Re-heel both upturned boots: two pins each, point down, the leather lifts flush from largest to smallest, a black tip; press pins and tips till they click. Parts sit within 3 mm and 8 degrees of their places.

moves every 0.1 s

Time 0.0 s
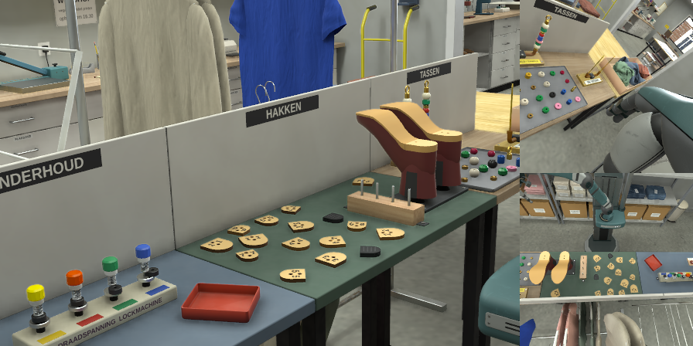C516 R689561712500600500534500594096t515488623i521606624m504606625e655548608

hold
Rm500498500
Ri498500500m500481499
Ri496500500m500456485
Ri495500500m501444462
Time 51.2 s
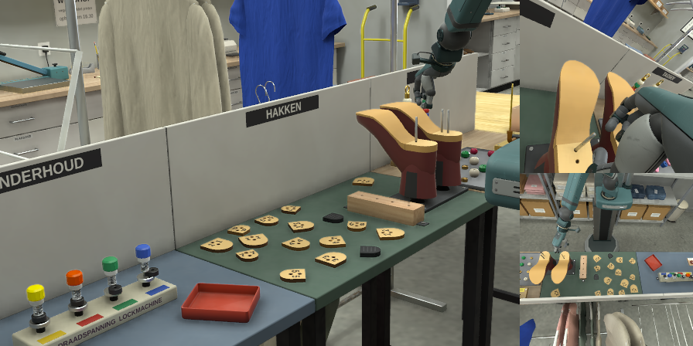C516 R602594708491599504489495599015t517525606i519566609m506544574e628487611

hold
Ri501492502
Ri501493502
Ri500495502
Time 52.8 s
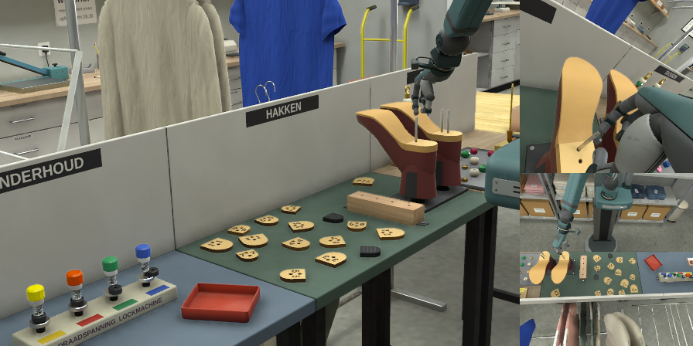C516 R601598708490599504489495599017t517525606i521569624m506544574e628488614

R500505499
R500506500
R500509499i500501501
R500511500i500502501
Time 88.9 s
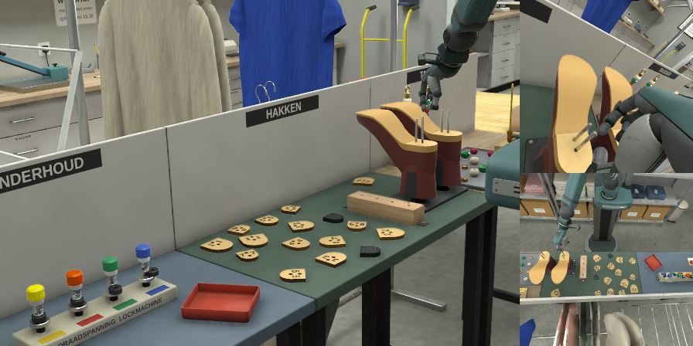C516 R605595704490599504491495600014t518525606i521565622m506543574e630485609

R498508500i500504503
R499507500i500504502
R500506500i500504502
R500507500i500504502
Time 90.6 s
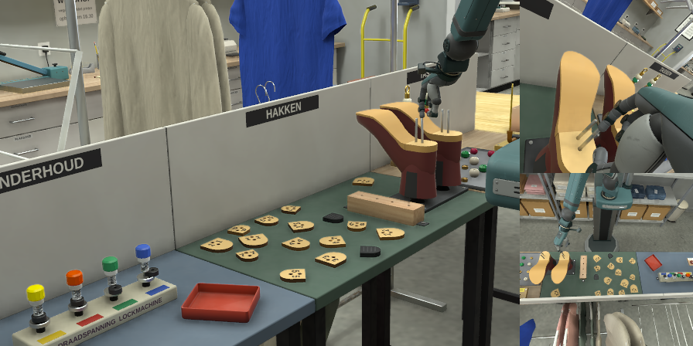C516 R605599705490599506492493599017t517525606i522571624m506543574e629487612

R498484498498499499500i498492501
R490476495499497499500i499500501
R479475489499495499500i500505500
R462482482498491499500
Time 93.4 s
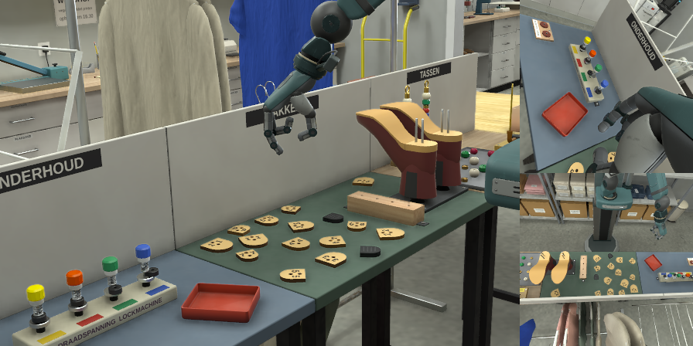C516 R513583571517598498402517509017t517525606i521571626m506543574e607478567

R503499444500488498500
R503499459500491499500
R502499473500494499500
R501499486
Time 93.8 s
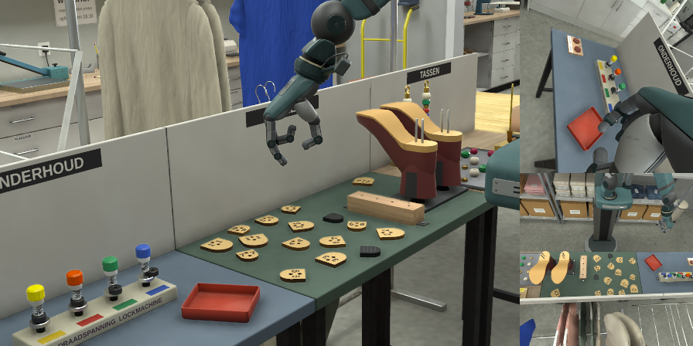C516 R514582554520598501402520495017t517525606i521571626m506543574e607478562

hold
hold
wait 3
Rt500499501i500502500
Rt501494509i499510502
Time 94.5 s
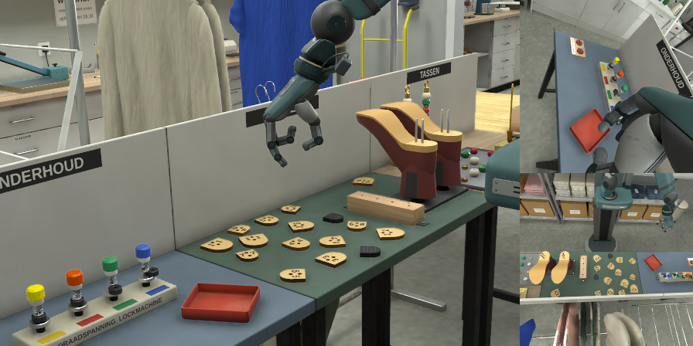C516 R514582553520598501402520495018t517525607i521572626m506543574e607478562

Rt500481517i497522501
Rt499471516i495529498
Rt499470508i495524496
Rt498480501
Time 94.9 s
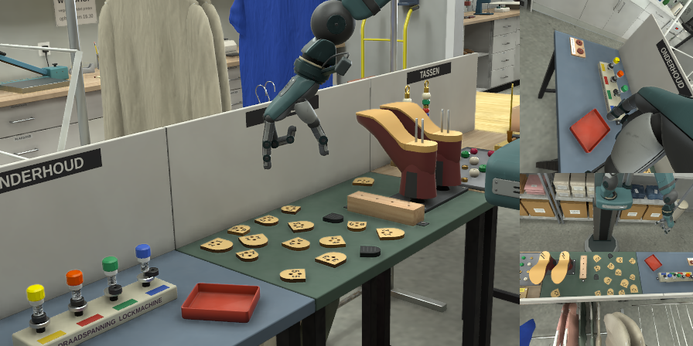C516 R514582553520598501402520495064t517494624i516603624m506543574e607478562

hold
Rt499496499
hold
hold
hold
hold
hold
Rt499500500
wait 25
B500500498
B500500492
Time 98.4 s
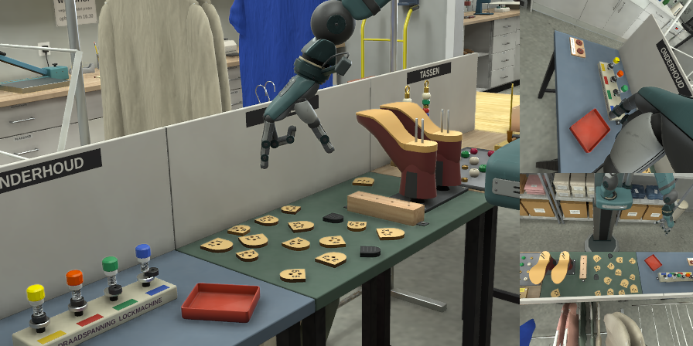C516 R514582553520598501402520495072t515488623i515605624m506543574e607478562

B500500484
B500500475
B500500468
R500500501 B500500461
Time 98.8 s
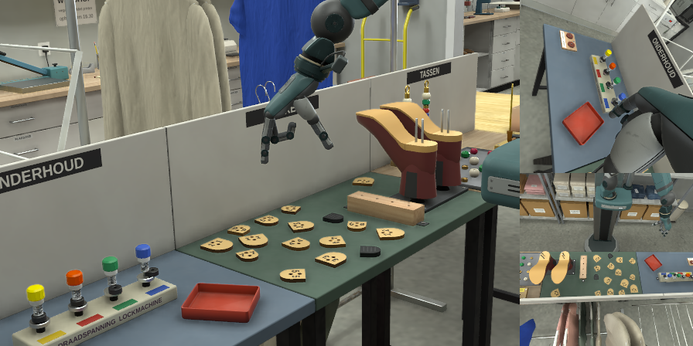C516 R514582562520598499402520501072t515488623i515605624m506543574e607478565

B500500455
B500500449
B500500443
R501500501 B500500438
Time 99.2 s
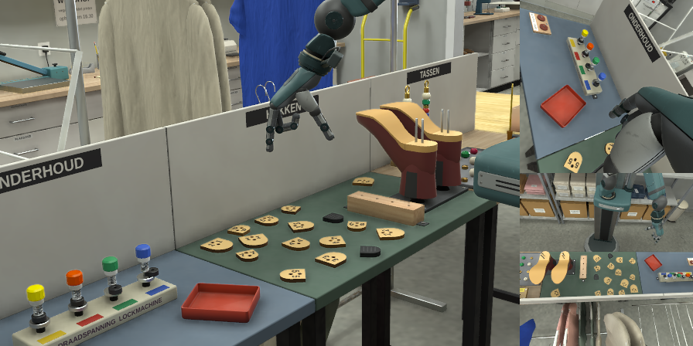C516 R517582583519598496403520516072t515488623i515605624m506543574e609478571

B500500433
B500500428
B500500424
B500500421
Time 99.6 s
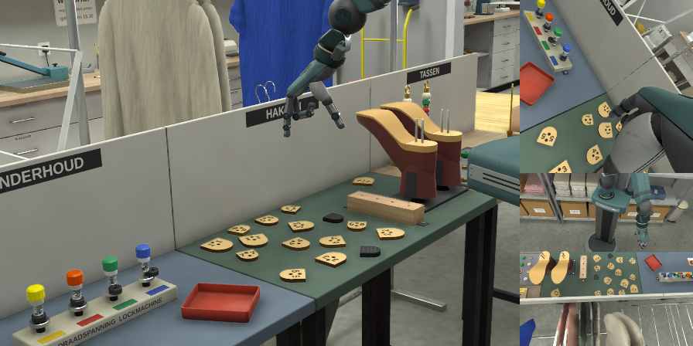C516 R526582611518598492409520537072t515488623i515605624m506543574e614478580

B500500420
B500500418
B500500417
B500500416
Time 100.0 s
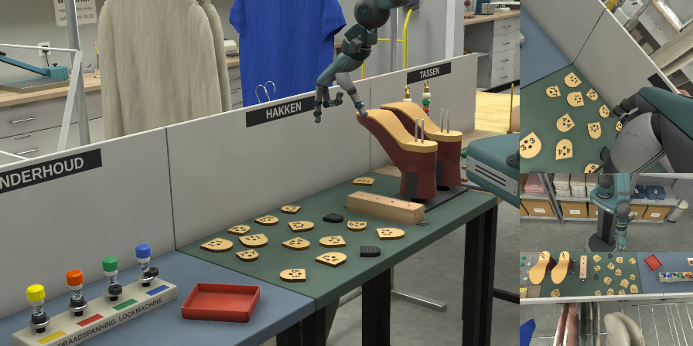C516 R544582639516598488421520558072t515488623i515605624m506543574e622478588

B500500416
B500500417
B500500419
B500500422
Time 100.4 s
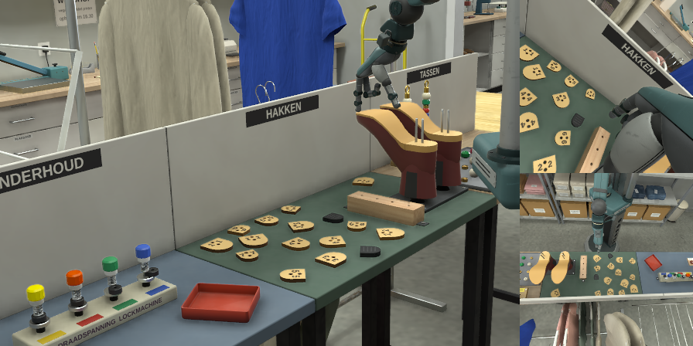C516 R568582663512598485438520576072t515488623i515605624m506543574e631478594

B500500425
B500500429
B500500434
B500500439
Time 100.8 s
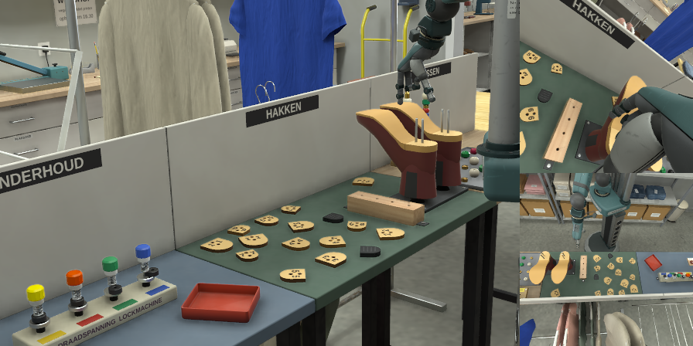C516 R594582678509598482456520587072t515488623i515605624m506543574e640478597

B500500445
R500500500 B500500450
B500500457
B500500463
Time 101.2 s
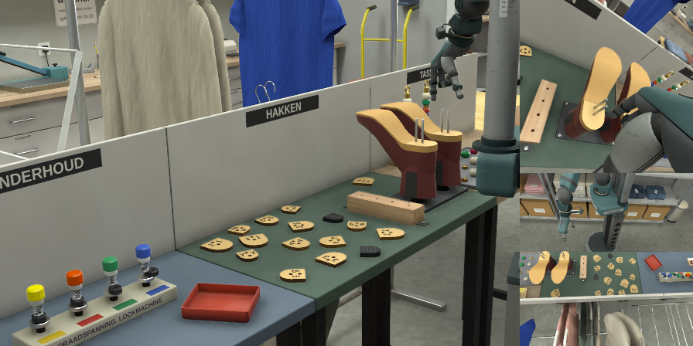C516 R613582685506598481469520593072t515488623i515605624m506543574e647478598

B500500470
B500500478
R499500500 B500500486
B500500493
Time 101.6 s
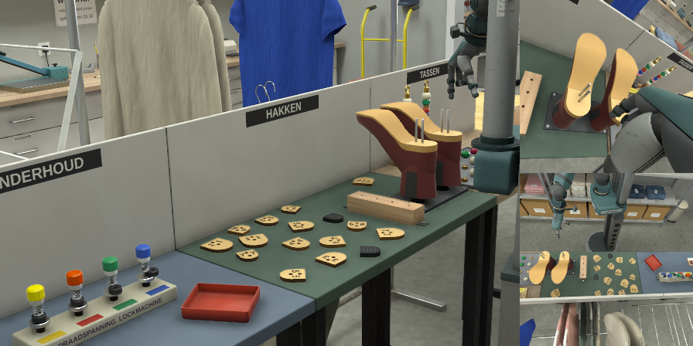C516 R623582688505598481476520595072t515488623i515605624m506543574e650478598

B504500502
B514500513
B527501526
R501501502 B538501537
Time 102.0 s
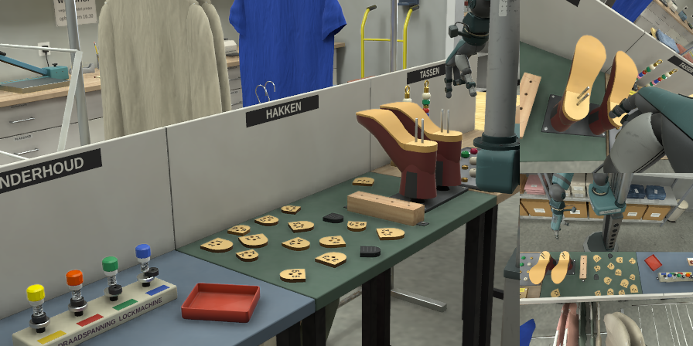C516 R621582691505598481473520594072t515488623i515605624m506543574e651478603

B548502545
R499500500 B556503552
B562503557
B564503558
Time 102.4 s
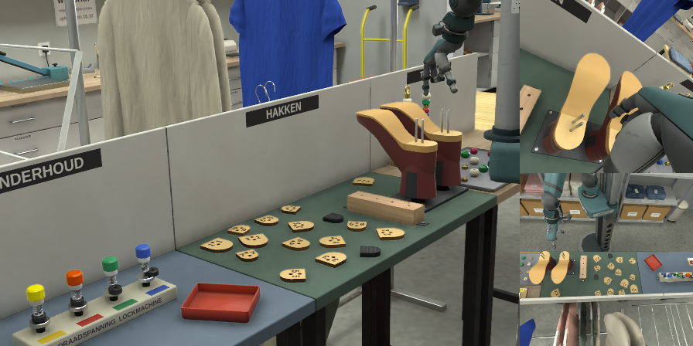C516 R612582704508598482461520590072t515488623i515605624m506543574e654478624

B564503558
B561503557
B555503552
B548502545
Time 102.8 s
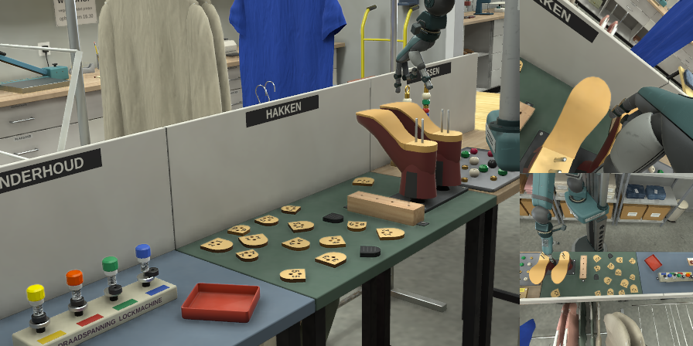C516 R596582721511598483444520580072t515488623i515605624m506543574e653478647

B538502534
B527501524
B514501512
R501499499
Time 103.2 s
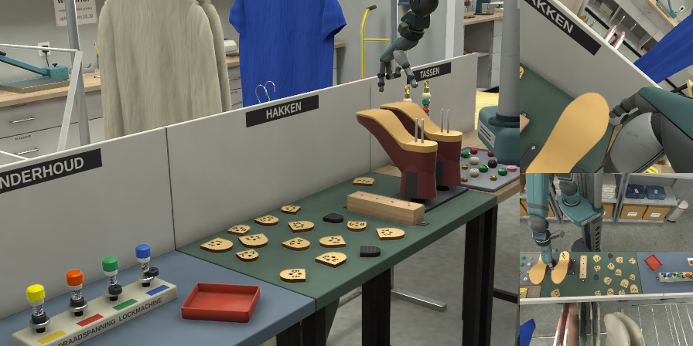C516 R589582728512598484438520576072t515488623i515605624m506543574e651478658

hold
hold
hold
hold
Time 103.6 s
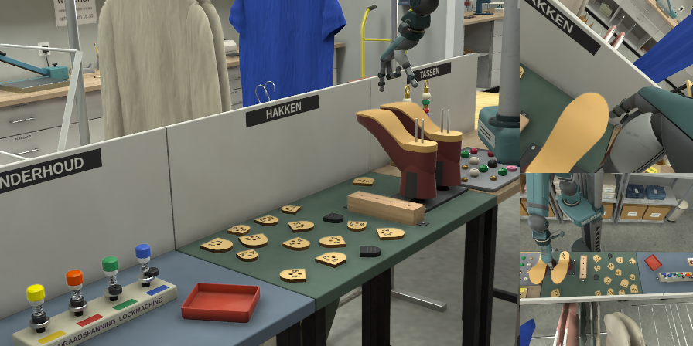C516 R589582728512598484438520576072t515488623i515605624m506543574e651478658

hold
hold
hold
hold
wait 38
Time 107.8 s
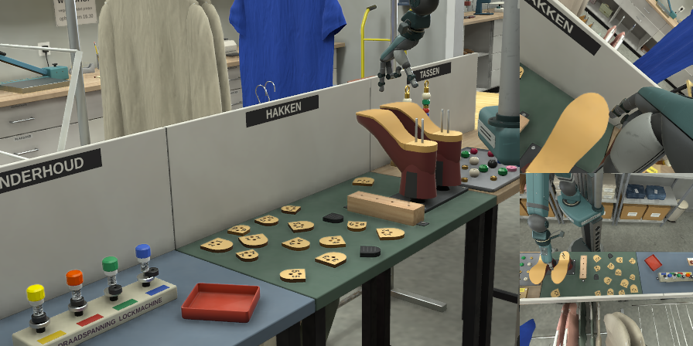C516 R589582728512598484438520576072t515488623i515605624m506543574e651478658

hold
hold
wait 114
R500489500t500514502i500484502
R496479500499498499500t500509503i500490503
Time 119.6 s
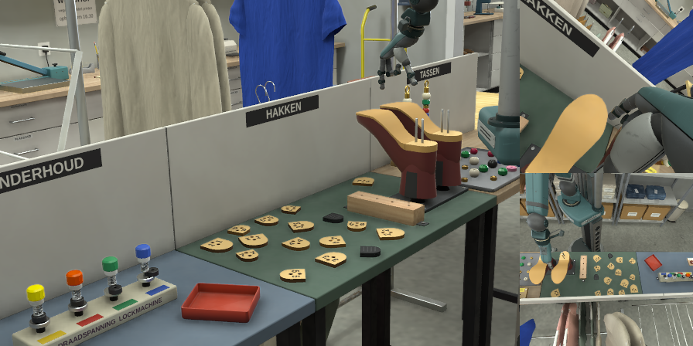C516 R589579728512598484438520576061t515494624i515597625m506543574e652478658

R483478498498490494500t500519503i500480503m500500498
R468485497496482490500t500503500i500496500m501500500
R458496496495477488500t500505499i500501499
R454505495495474487500t500498498i500504498m500500501
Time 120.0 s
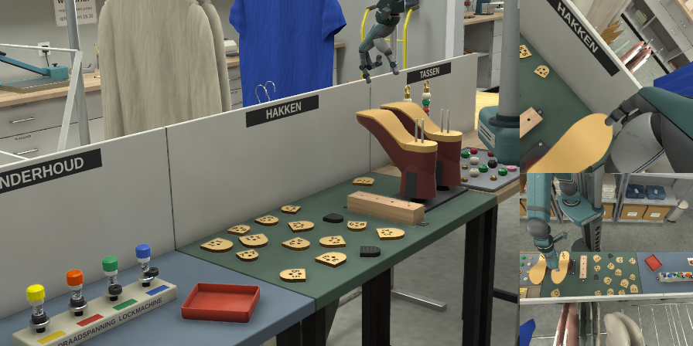C516 R576574727531594485424534555049t515503625i515591626m507543574e644481662

R453514494496473488500i500500499
R453522493496473489500t500500499i500499500
R456535494497475491500t501516500i501484500m500500498
R461547495498479493500t500501500i500499500m500500501
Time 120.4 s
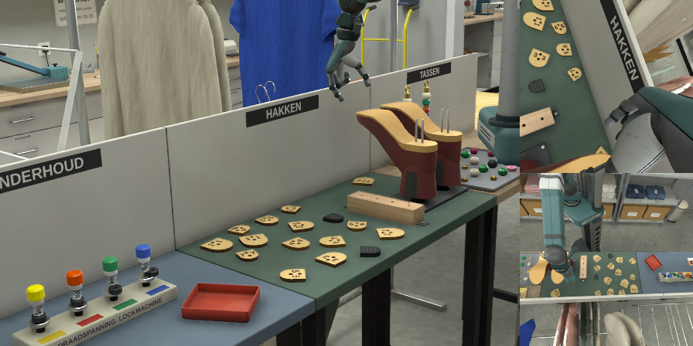C516 R557586725550587496416550520039t516509625i516583626m506543573e625497671

R471555496499486496500t500499500m500500501
R481560497499492498500m500500501
R489562498500496500500
R494562499
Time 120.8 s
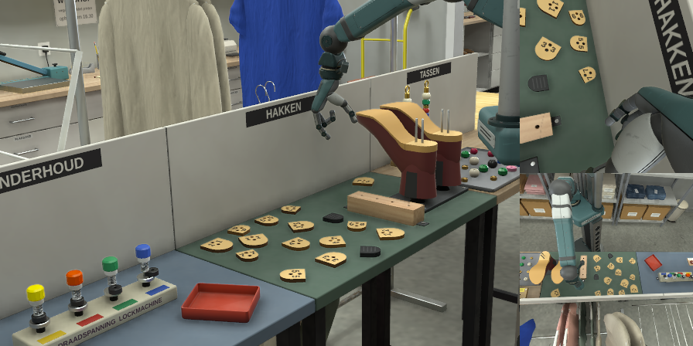C516 R549612724553585500416553510047t515504624i515589625m506543574e612513677

R496559499
R498555500
R499551500
R500546501500499500500
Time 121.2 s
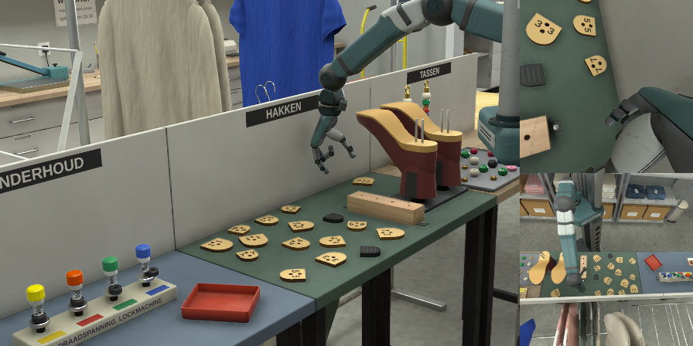C516 R548636724553585500416553510047t515504624i515589625m506543574e607527680

R503538506500500499500
R506529513499501499500
R509519517499501498500
R509511518499501498500
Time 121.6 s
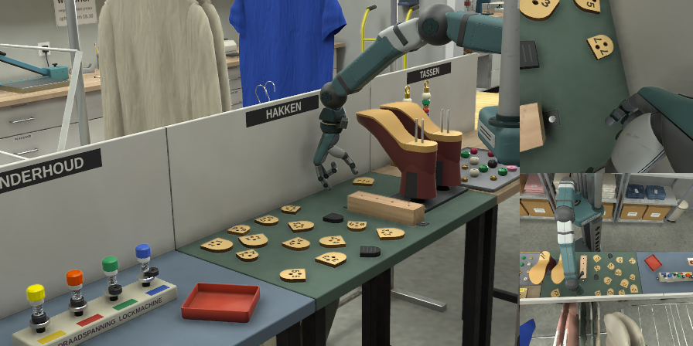C516 R551647729555583498417555509047t515504624i515589625m506543574e606539684

R508505516499501498500
R508502515498501498500
R507500515498501498500
R507500515498501498500
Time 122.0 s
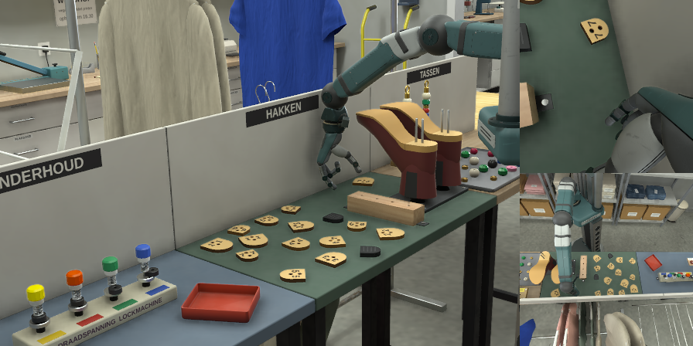C516 R554648736558581495419558509047t515504624i515589625m506543574e607545688

R507501513499501498500
R506501511499501499500
R504500507
hold
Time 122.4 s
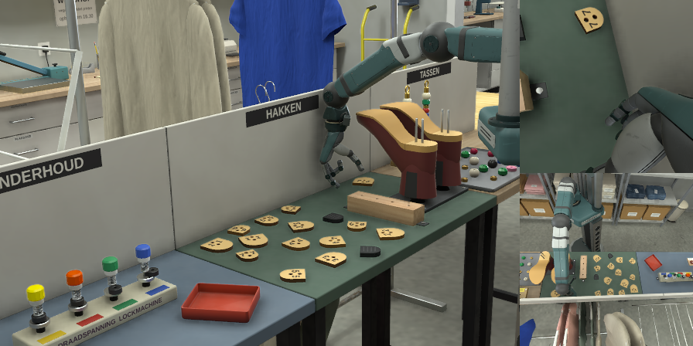C516 R557648740559580494420559510047t515504624i515589625m506543574e609550690

hold
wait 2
R502500503
R504500504
R504500505499501499500
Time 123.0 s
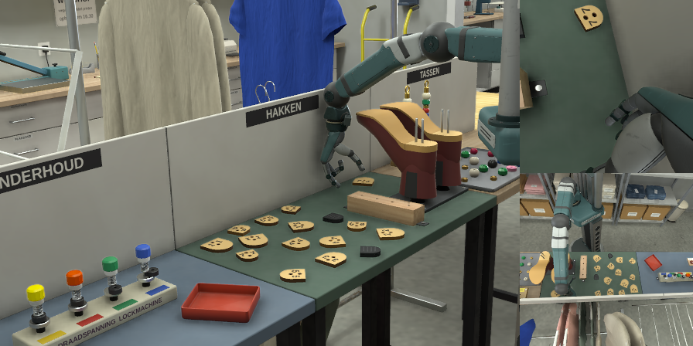C516 R557648740559580494420559510047t515504624i515589625m506543574e609550691

R503499505
R504500504500501500500
R504500504500502500500
R504500504500502500500
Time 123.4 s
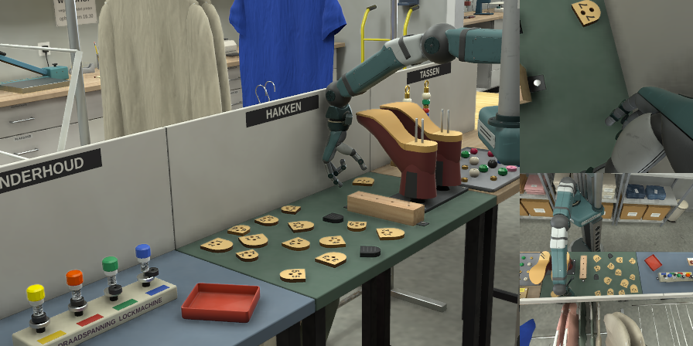C516 R559648742560580492421560511047t515504624i515589625m506543574e610551692

R504500505500503500500
R504500505500504500500
R505500504499504499500
R505500504499505499500
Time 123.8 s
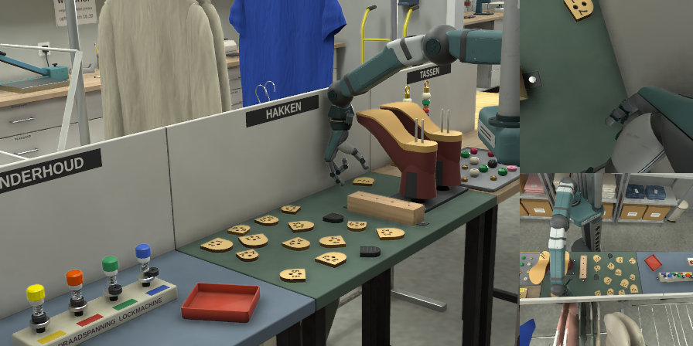C516 R561648744559580488422561515047t515504624i515589625m506543574e611552693

R504499504500507500500
R504499504500509500500
R505499505500510500500
R505500505500510499500
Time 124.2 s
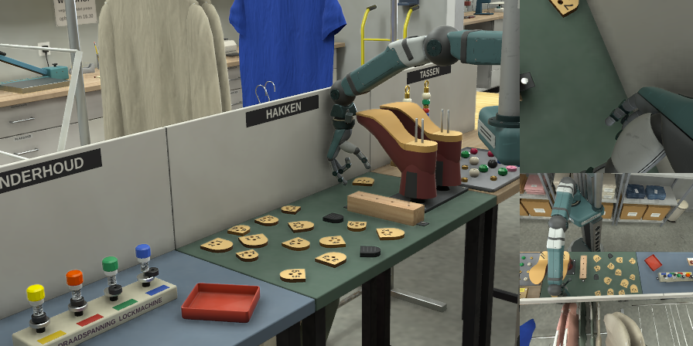C516 R563648746558579481424561524047t515504624i515589625m506543574e612553694

R505500505499510499500
R505500504500511499500
R505500504500512500500
R505500505500512500500
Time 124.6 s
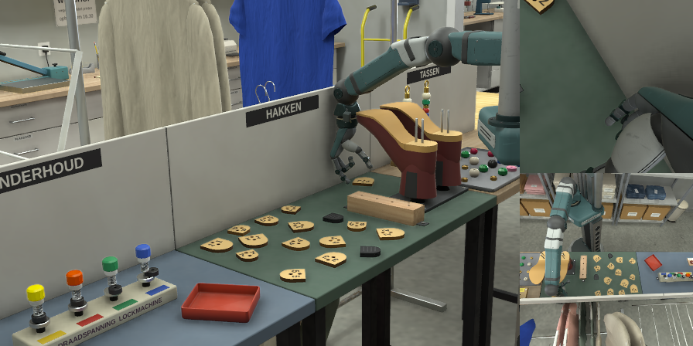C516 R565648747554579471430562536047t515504624i515589625m506543574e614554696

R505500505500512499500
R505500505500513499500
R505500505500513499500
R505499505500513499500
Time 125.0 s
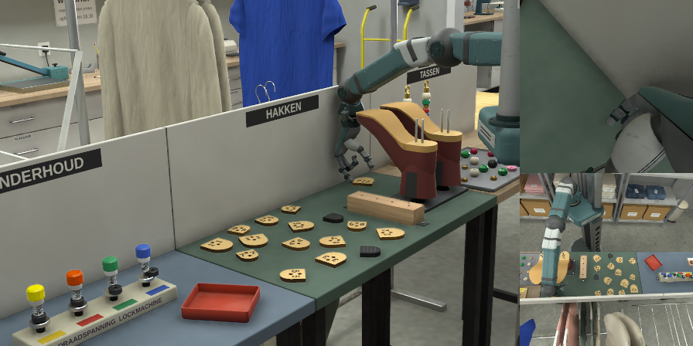C516 R567648749549578461439563548047t515504624i515589625m506543574e615554697

R506499505500513500500
R506500505500512500500
R505500504500511500500
R505500504500510500500
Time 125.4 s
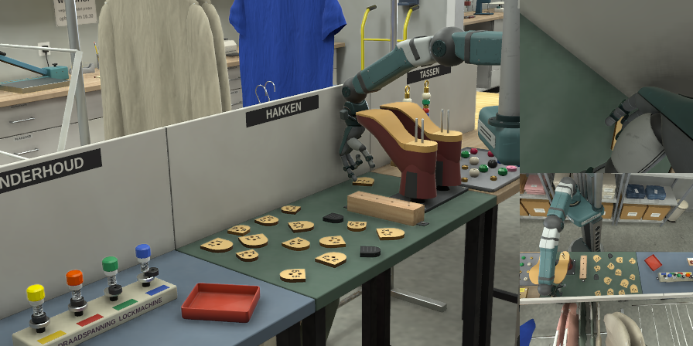C516 R569648751541578452449563559047t515504624i515589625m506543574e617554699

R505499504500509500500
R505499505500508500500
R504500505500507499500
R504500504500506499500
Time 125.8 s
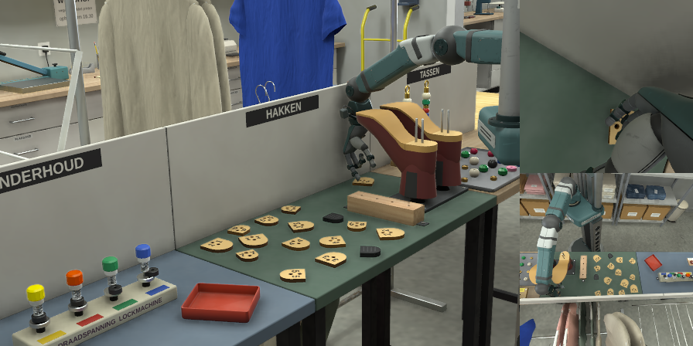C516 R570648753535577447457563565047t515504624i515589625m506543574e618554700

R505500504500504500500
R505500504500503500500
R504500504500503500500
R504500504499503499500
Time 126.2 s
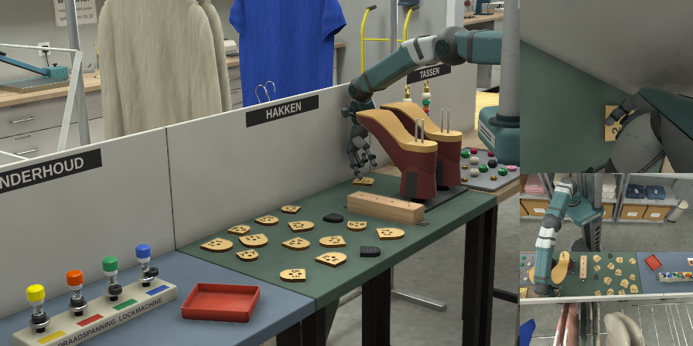C516 R572648755532577446461563567047t515504624i515589625m506543574e620554701

R505500504499503499500
R504500503
hold
hold
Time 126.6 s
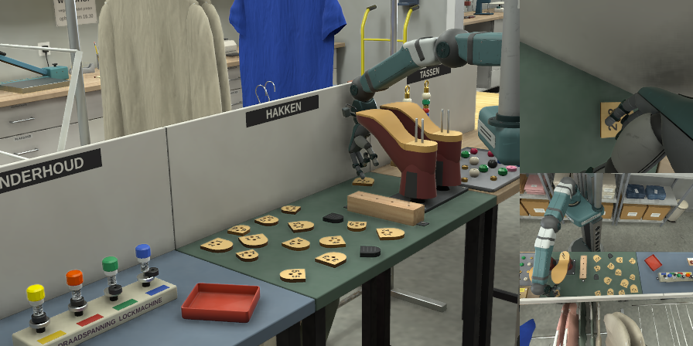C516 R574648756531577444464564568047t515504624i515589625m506543574e620555702

hold
R500503502
R500506503
R500507502
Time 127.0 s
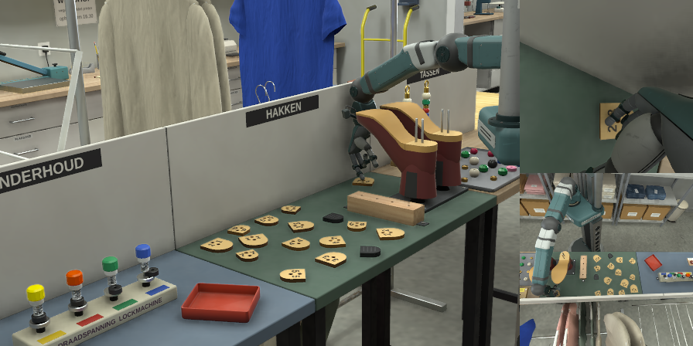C516 R573650756531577444464564567047t515504624i515589625m506543574e621558702

R500506500
R500504500
hold
hold
Ri500502500
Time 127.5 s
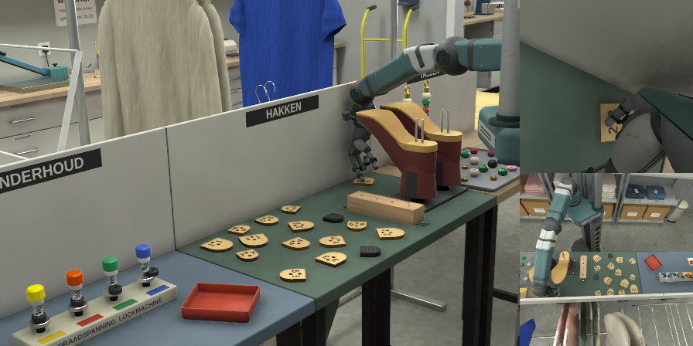C516 R573651757531577444464564568046t515504624i515588625m506543574e621560702

hold
R499500498
R497501496500498500500i500503500
R496501495
R496501495500497500500
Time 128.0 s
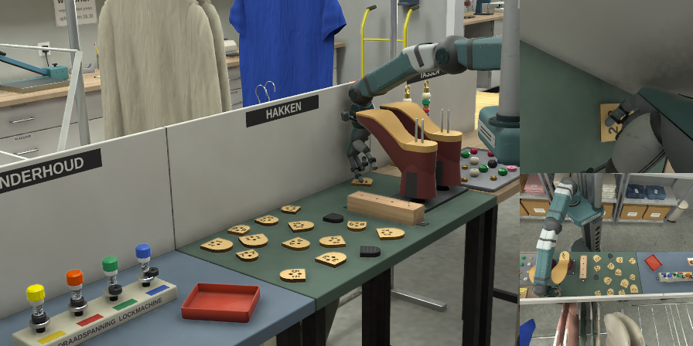C516 R572651755532577445462564567047t515504624i515588626m506543574e620559701

R496501495500496500500i500503500
R496501495500496500500i500504500
R496501495500496500500
R496501495500494500500i500504499
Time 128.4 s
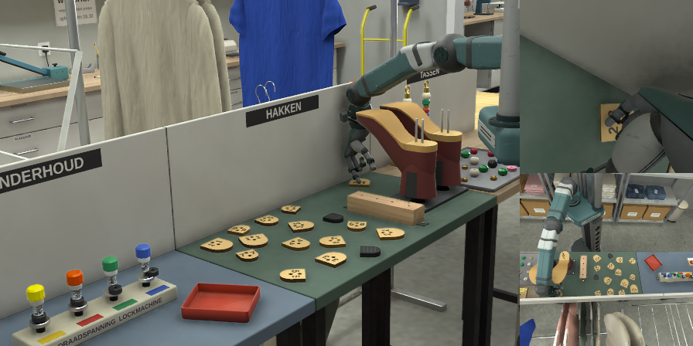C516 R570651754535577447458563565047t515504624i515588626m506543574e619558700

R496501495500493500500
R496501495500492500500i501504499
R496501495500491500500i501504500
R495501495500490500500
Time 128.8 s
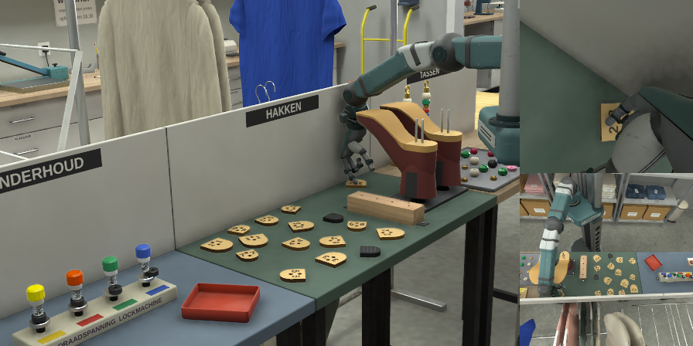C516 R569651752540578452450563560047t515504624i515589625m506543574e617558699

R495501495500489500500i500504500
R495502494500488500500
R496502494500487500500
R496501494499487500500
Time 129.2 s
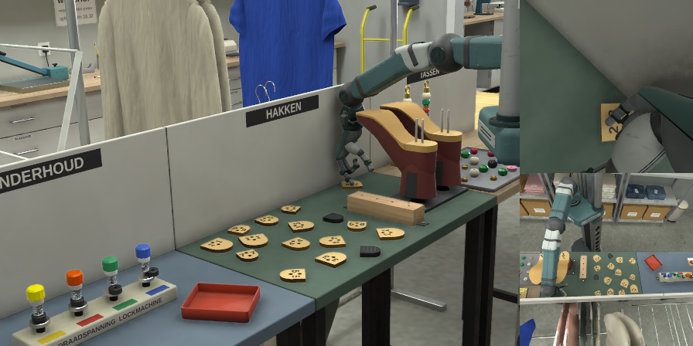C516 R567651750547578460440562551047t515504624i515589625m506543574e616558698

R496501495499487500500
R496502494500487500500
R496502494500487500500
R496501494500487500500
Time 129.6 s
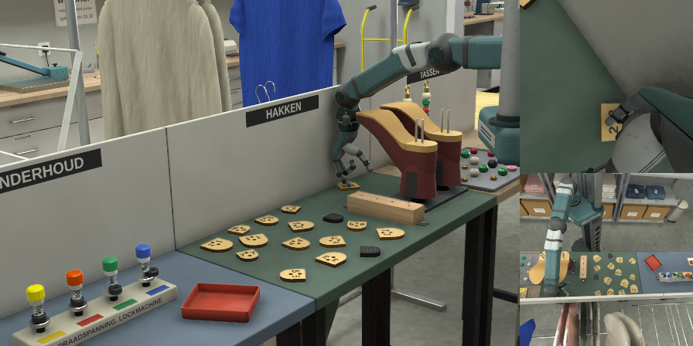C516 R565651748553579469431562538047t515504624i515589625m506543574e614557696

R496502495500488500500
R496502495500489500500
R496502494500489500500
R496502494500489500500i501505500
